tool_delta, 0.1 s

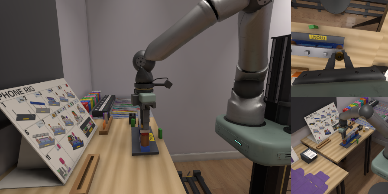R -5 215 555, 0 100 0, 28 0 -96, 26. Base. Camera 1129, 0 20 98, 100 1 0

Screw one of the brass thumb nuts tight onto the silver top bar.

R501500501500501519474 B500500500
